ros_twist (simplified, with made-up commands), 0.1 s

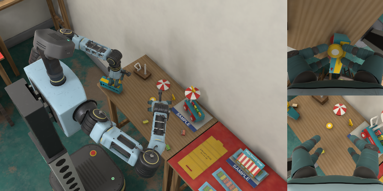R 461 -202 152, 41 50 -76, 77 -64 0, 70, tips 19 -43 131, 19 43 131, -19 43 131, -19 -43 131. L 412 118 70, 0 0 -100, -87 -50 0, 27, tips 19 22 109, 19 -22 109, -19 -21 109, -19 21 109. Base. Camera -186 -909 1578, 35 46 -81, 78 -63 -2

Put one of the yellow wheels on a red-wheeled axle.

right_twist: {linear: {x: 0.000, y: 0.000, z: 0.000}, angular: {x: 0.00, y: 0.00, z: 0.00}}
right_gripper: {position: 0.070}
right_thumb: {thumb_x: 0.000, thumb_y: 0.000, thumb_z: 0.000}
right_index: {index_x: 0.000, index_y: 0.000, index_z: 0.000}
right_middle: {middle_x: 0.000, middle_y: 0.000, middle_z: 0.000}
right_ring: {ring_x: 0.000, ring_y: 0.000, ring_z: 0.000}
left_twist: {linear: {x: 0.000, y: 0.000, z: 0.010}, angular: {x: 0.00, y: 0.00, z: 0.00}}
left_gripper: {position: 0.036}
left_thumb: {thumb_x: 0.000, thumb_y: 0.000, thumb_z: 0.000}
left_index: {index_x: 0.000, index_y: 0.000, index_z: 0.000}
left_middle: {middle_x: 0.000, middle_y: 0.009, middle_z: 0.004}
left_ring: {ring_x: 0.000, ring_y: 0.000, ring_z: 0.000}
cmd_vel: {linear: {x: 0.000, y: 0.000}, angular: {z: 0.00}}
